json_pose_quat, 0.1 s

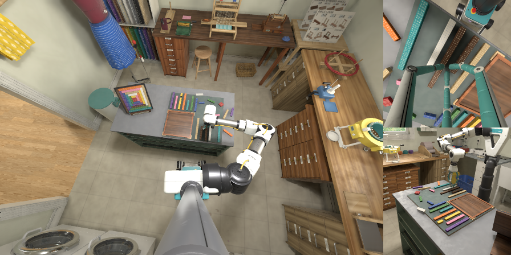R 462 -142 74, 0 0 -100, 14 99 0, 13, tips 0 -14 199, 11 6 199, -10 6 199. Base. Camera 33 -9 1165, 36 0 -93, -1 -100 0
{"arm": {"position": [0.462, -0.142, 0.074], "rotation": [0.000, -0.072, -0.997, 0.000], "gripper": 0.013, "thumb": [0.000, -0.014, 0.199], "index": [0.011, 0.006, 0.199], "middle": [-0.010, 0.006, 0.199]}, "base": [0.000, 0.000, 0.000]}

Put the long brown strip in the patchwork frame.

{"arm": {"position": [0.462, -0.142, 0.073], "rotation": [0.001, -0.081, -0.997, 0.000], "gripper": 0.021, "thumb": [0.000, -0.018, 0.199], "index": [0.015, 0.009, 0.199], "middle": [-0.015, 0.009, 0.199]}}
